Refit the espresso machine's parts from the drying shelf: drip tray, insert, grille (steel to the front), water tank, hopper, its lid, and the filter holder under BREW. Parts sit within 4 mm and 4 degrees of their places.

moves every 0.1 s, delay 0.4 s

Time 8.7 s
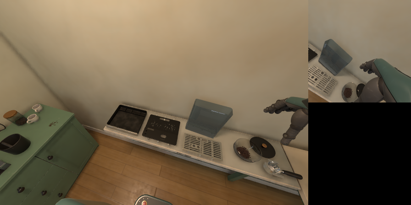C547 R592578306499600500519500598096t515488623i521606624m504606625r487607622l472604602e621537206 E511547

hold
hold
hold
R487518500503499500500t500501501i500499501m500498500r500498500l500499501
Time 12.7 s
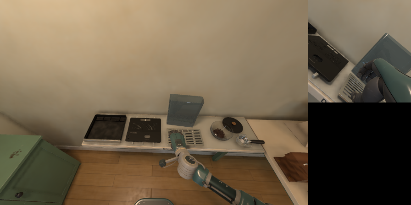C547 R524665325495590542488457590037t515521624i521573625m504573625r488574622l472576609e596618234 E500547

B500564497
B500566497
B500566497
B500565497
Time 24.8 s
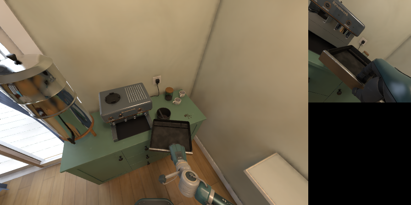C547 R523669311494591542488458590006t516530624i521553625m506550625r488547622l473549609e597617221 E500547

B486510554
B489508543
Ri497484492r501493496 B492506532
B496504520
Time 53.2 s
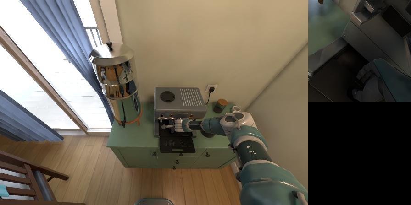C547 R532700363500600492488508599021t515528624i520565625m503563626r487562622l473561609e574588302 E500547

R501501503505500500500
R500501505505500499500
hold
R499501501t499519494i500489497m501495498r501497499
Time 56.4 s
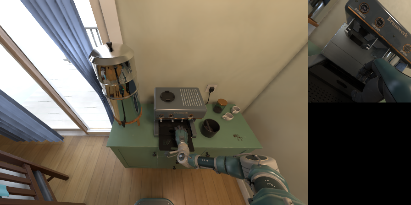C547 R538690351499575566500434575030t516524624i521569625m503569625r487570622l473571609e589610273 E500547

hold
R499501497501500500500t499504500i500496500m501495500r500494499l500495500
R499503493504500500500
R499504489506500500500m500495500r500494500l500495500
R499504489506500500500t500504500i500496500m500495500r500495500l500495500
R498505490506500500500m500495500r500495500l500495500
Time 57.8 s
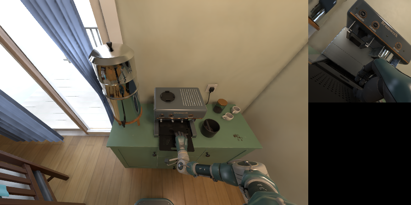C547 R538695346499566575500425566010t515533624i521560625m504557625r487557622l473559609e584617269 E500547

R500501519t500503500i500495500
R499500518502500500500t500503500i500498500
R499500518t500505498i499498499m500499499e485501511
R499501518502500500500t501510497i499496498m500498499e484501511
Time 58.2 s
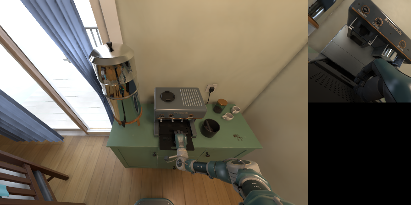C547 R538696352499564576500424564000t515538624i521555625m504551625r487551622l473553609e580618271 E500547

R499500519t501513495i499493497m500497498
R499500518502500499500t501504499i500498499m500499500
R499500518t501502499
R499500518502500500500
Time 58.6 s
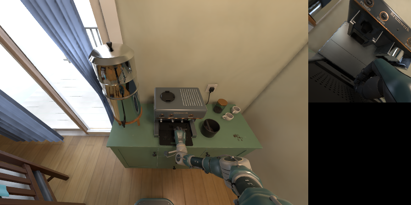C547 R538697360499563578500422563000t515540624i521552625m504550625r487550622l473552609e574619275 E500547

R500500518
R500500516501501500500
R499500512501501500500
R499500509
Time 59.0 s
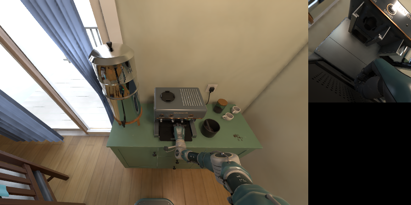C547 R538698369499561579499421561000t515542624i521552625m504550625r487550622l473552609e567620278 E500547

R499499508501500499500
R499499505
R499499502
hold
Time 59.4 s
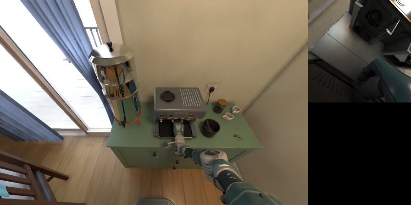C547 R538698376499559580500420559000t515542624i521552625m504550625r487550622l473552609e557622280 E500547

hold
hold
hold
R499498498
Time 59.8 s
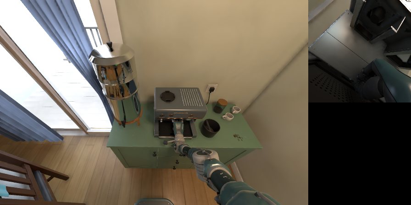C547 R538698379499559581500419559000t515542623i521552625m504550625r487550622l473552609e551623281 E500547

hold
R500497498
hold
hold
R499499499
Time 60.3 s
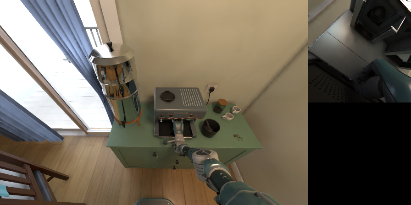C547 R538698379499559581500419559000t515542623i521552625m504550625r487550622l473552609e551623281 E500547

R499499498
R499498494496500500500
R500492490493500500500
R501487489491500500500
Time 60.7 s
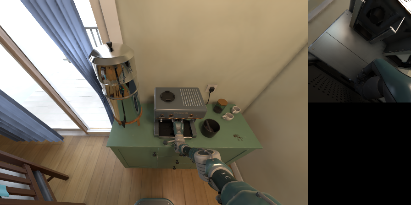C547 R538698378499559581500419559000t515542623i521552625m504550625r487550622l473552609e553622281 E500547

R499487481489500500500
R497487470487500501500
R497486461485499501500e548478487
R497484454483499501500e545475487
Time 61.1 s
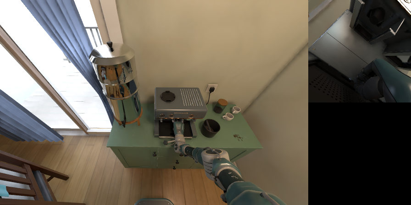C547 R539697376500563578500422563000t515542623i521552625m504550625r487550622l473552609e563620281 E500547

R497484450482499500500e541475485
R499484449482498499500e537474485
R505483451483494498500t500501500i500499500m500502500r500502501l499502500e536470485
R517480457486488495500t500485504i501515504m500512503r499518504l497512503e539462482
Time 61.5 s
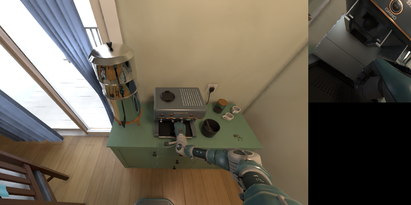C547 R539692365500576565500435576000t515542623i521552625m504550625r487550622l473552609e583612277 E500547

R528478463490482492500t500462503i501534503m499540503r498540503l496535500e540456478
R536476470494478490500t500451499i500548499m500550500r499550499l500546494e538453473
R539476475496475489500t500462496i499536496r502536496e533453470
R539476476497474489500i499521495m501521496r502518496e528454467
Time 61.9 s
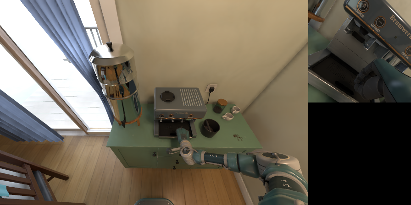C547 R540685343499590543496457590000t515542624i521552625m504550625r487551622l473553609e600600271 E500547

R539476477497474489500m500507498l501506497
R539476477497475489500
R534479479497478491500i500504499r500501500l500503498
R520488487498487494500
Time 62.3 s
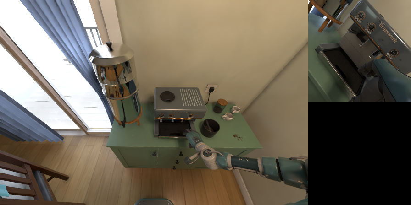C547 R554676330501594534463469588086t515497625i522598627m504598627r486600624l471597606e615581260 E500547

hold
R497499501
hold
hold
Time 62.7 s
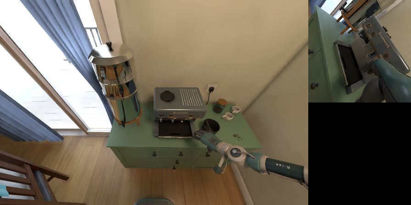C547 R571666320504595531431480569096t515489623i521601626m504605625r487605622l472602603e623565245 E500547

hold
R496498499
R495498500
hold
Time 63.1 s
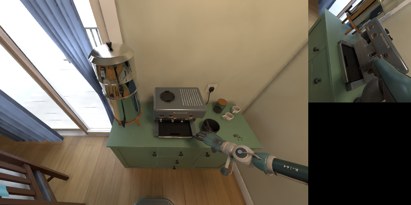C547 R573665319505595530428482567096t515489623i521604625m504605625r487606622l473600605e623564243 E500547

hold
hold
hold
B497498499
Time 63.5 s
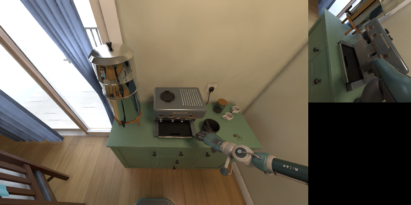C547 R573665320505595530428482567096t515489623i521604625m504605625r487606622l473600605e623564244 E500547

B493495497
B489491495
B484488493
B480485491
B475482489
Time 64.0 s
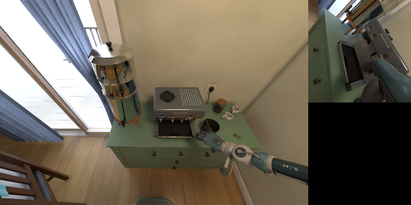C547 R573665319505595530428482567096t515489623i521604625m504605625r487606622l473600605e623564244 E500547

B471479488
B467477486
B464474484
B461471482
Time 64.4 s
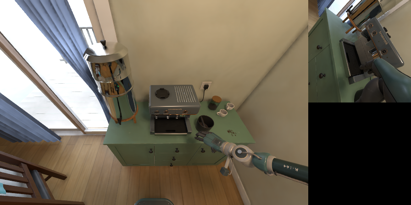C547 R573665319505595530428482567096t515489623i521604625m504605625r487606622l473600604e623564245 E500547

B458469482
B454467480
B451465479
B448463477
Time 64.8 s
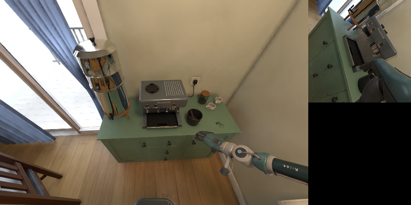C547 R573665319505595530428482567096t515489623i521604625m504605625r487606622l473600604e622564246 E500547

B446461476
B444460475
B442459475
B441458475
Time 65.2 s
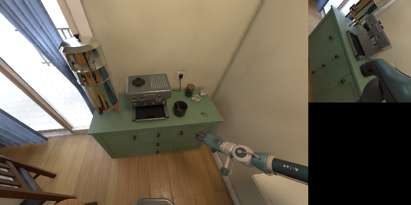C547 R573665319504595530428482567096t515489623i521604625m504605625r487606622l473601604e621564247 E500547

B440457474
B439456473
B438456473
B438456474
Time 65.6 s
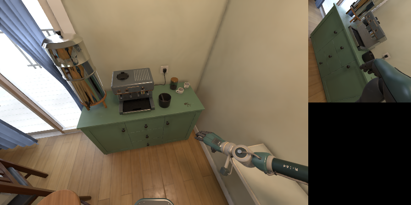C547 R573665319504595530428482567096t515489623i521604625m504605625r487606622l473601604e621564248 E500547

B439457474
B440457474
B440458474
B441458474
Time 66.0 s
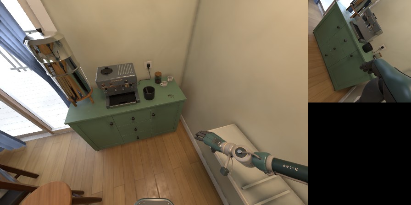C547 R573665319504595530428482567096t515489623i521604625m504605625r487606622l473601604e620564248 E500547

B443459475
B446461476
B448463477
B450464478
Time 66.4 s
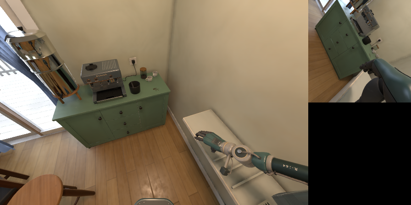C547 R573665319504595530428482567096t515489623i521604625m504605625r487606622l473601604e621564248 E500547

B452466480
B456468481
B459470482
B463472483
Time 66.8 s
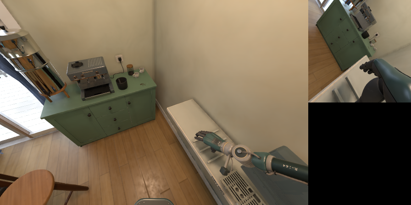C547 R572665320504595530428482567096t515489623i521604625m504605625r487606622l473601604e621564248 E500547

B466475485
B470479487
B474482489
B479484491
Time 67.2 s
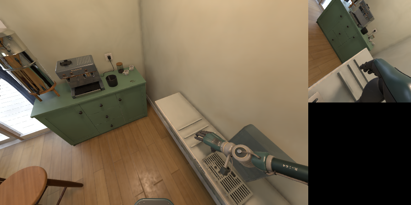C547 R572665320504595531428482567096t515489623i521604625m504605625r487606622l473602604e621564247 E500547

B483487493
B487490494
B491494496
hold
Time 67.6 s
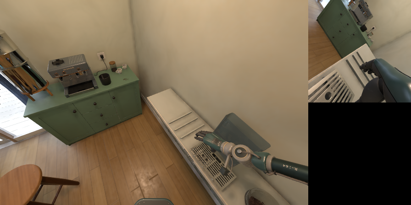C547 R572665320504595531428482567096t515489623i521604625m504605625r487606622l472602604e622564246 E500547

hold
hold
hold
hold
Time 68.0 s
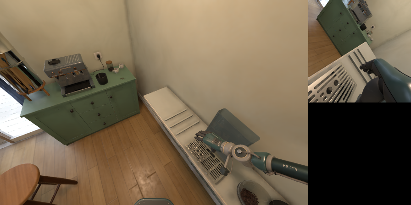C547 R572665320504595531428482567096t515489623i521604625m504605625r487606622l472602604e623564245 E500547

hold
hold
hold
hold
